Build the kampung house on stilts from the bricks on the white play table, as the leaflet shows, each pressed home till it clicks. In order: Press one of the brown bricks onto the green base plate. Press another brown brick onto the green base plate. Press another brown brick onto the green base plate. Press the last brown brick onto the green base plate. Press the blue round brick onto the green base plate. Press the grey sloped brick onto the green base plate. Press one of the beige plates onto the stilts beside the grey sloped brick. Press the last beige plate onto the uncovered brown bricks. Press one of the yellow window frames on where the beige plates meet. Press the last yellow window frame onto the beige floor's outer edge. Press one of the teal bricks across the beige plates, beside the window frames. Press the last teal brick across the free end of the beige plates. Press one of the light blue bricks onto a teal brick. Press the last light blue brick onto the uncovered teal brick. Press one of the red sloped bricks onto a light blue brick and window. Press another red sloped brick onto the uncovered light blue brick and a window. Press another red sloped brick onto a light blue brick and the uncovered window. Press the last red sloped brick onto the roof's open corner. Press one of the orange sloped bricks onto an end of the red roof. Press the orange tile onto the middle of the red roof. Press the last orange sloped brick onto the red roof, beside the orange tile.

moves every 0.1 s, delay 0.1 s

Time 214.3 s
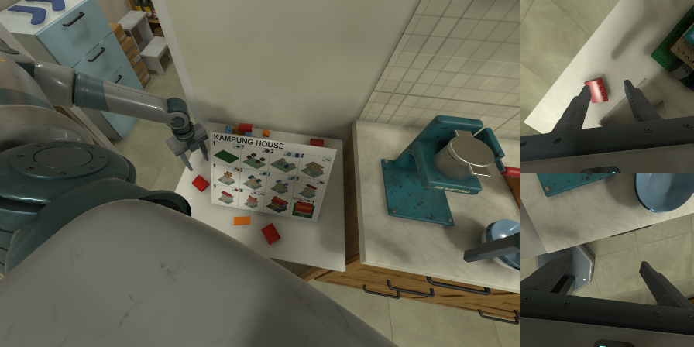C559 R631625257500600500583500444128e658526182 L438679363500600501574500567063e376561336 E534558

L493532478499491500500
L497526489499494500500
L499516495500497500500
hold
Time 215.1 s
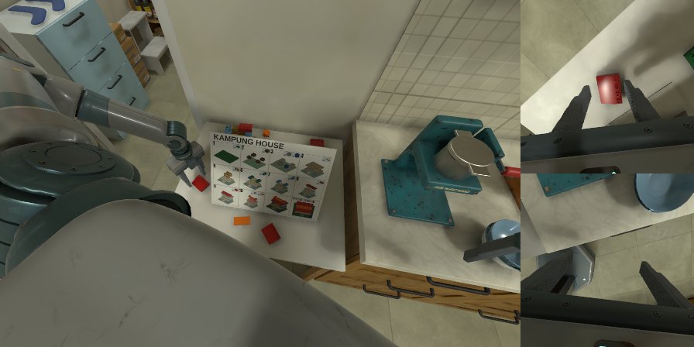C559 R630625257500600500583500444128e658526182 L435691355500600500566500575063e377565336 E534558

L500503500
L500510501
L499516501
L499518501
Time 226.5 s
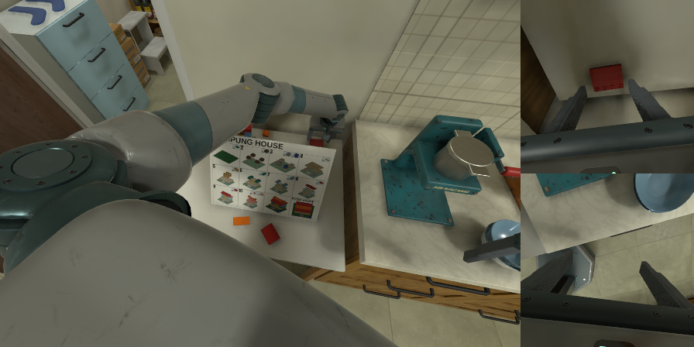C559 R630625256500600500583500444128e657526182 L568690408504596529401500513079e497588353 E534558

hold
L497499499
L497499500
hold
hold
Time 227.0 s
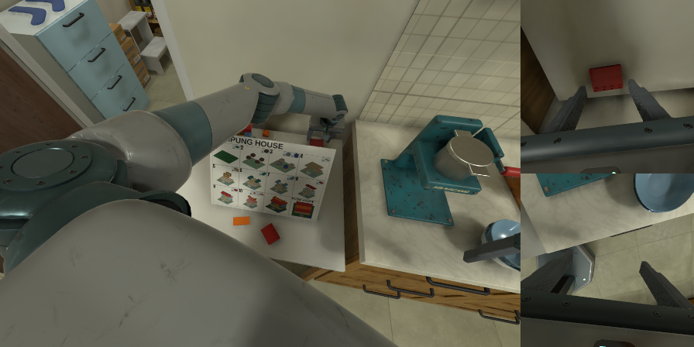C559 R630625256500600500583500444128e657526182 L568691408504596529401500513079e497588353 E534558

hold
L498504499
L498509499500499500500
L498514499
L499513500
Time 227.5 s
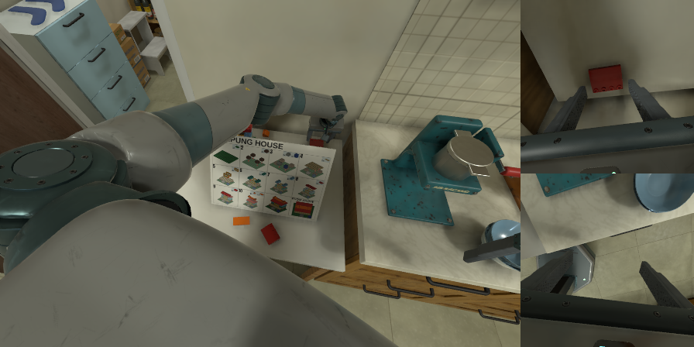C559 R630625256500600500583500444128e657526182 L568693408504596529401500513079e499590351 E534558

L499510500
L499507500
L498504499
hold
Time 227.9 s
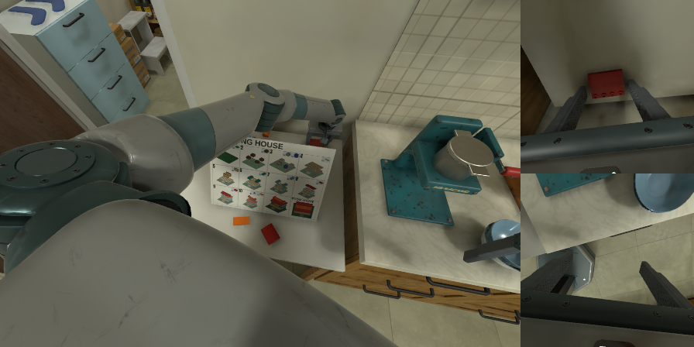C559 R630625256500600500583500444128e657526182 L568696408503596529401500512079e500592349 E534558

hold
L498498499500500500460
L498498499500500500460
L499498499500500500460
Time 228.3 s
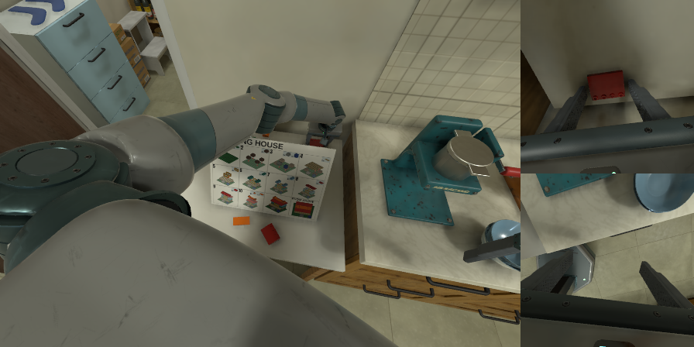C559 R630625256500600500583500444128e657526182 L568697408503596529401500512063e501593349 E534558

L499498499500500500490
L499498499500500499490
L498498499500500499490
hold
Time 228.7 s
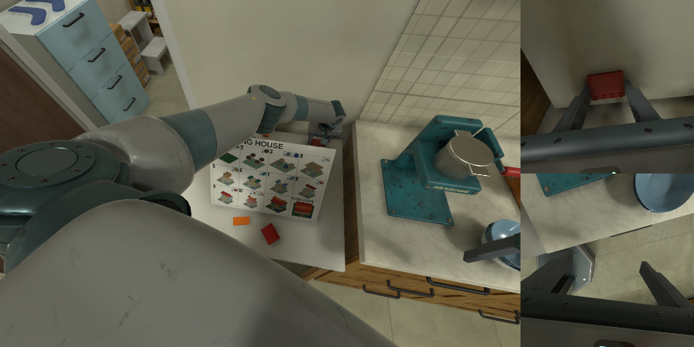C559 R630625256500600500583500444128e657526182 L568697408504596529401500512062e501593349 E534558

hold
hold
hold
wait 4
L498491498e501493503
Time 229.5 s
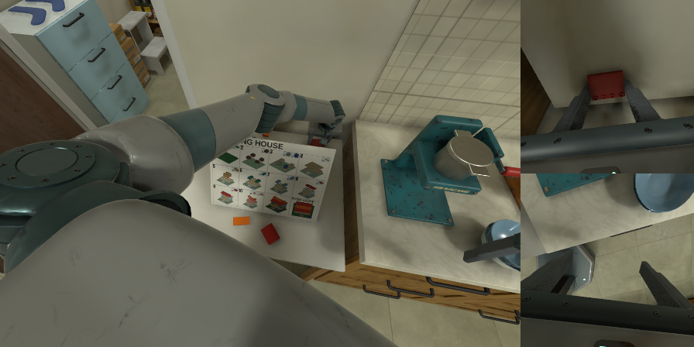C559 R630625256500600500583500444128e657526182 L568697408504596529401500512062e500593349 E534558

L495483498
L484472499
L469468499
L452468499500499500500
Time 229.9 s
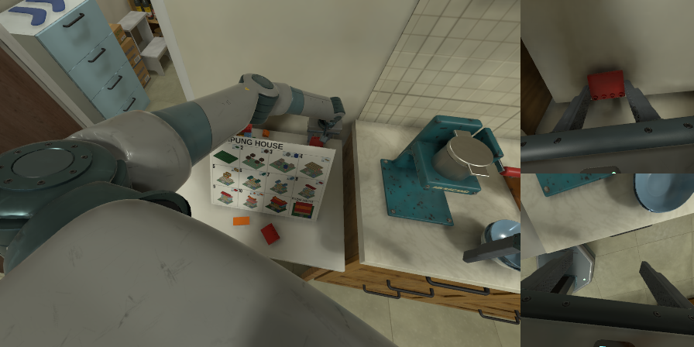C559 R630625256500600500583500444128e656526182 L564690408504595530401500513062e492586356 E534558

L439471499
L431476498
L429478499499498500500e430477519
L429480498e434477514
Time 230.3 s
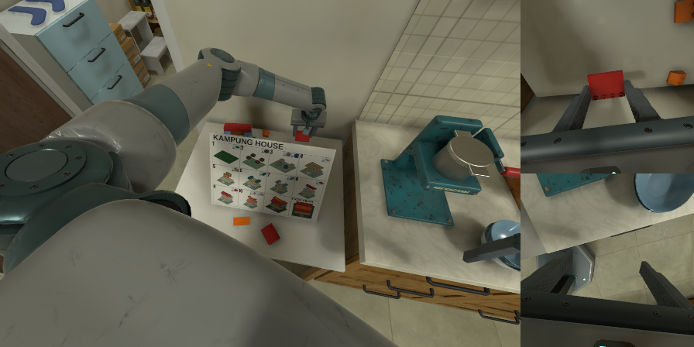C559 R630625256500600500583500444128e657526182 L546682408504595530401500512062e473579364 E534558

L429480499e435479509
L428480498499498501500
L428480499
L428480498
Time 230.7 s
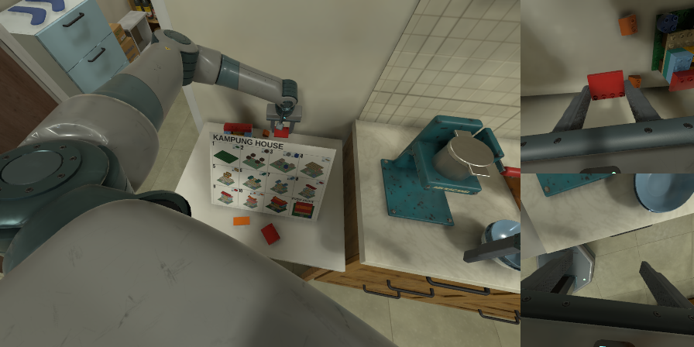C559 R630625256500600500583500444128e657526182 L521675407503595530400500510062e449571368 E534558

L429480499499499500500
L431482499
L435487499499499500500
L445497498
